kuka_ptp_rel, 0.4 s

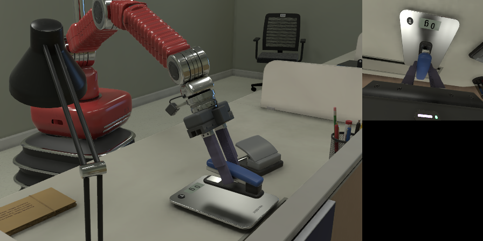R joints 35 60 50 13 45 -28, 764 -459 84, 44 -11 -89, 24 97 0, 35. Camera 977 -1303 502, -35 88 -31, 93 37 -1

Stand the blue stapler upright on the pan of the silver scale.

PTP_REL {A1 0.00, A2 0.06, A3 0.25, A4 0.07, A5 -0.31, A6 -0.10}
GRIP(0.0)
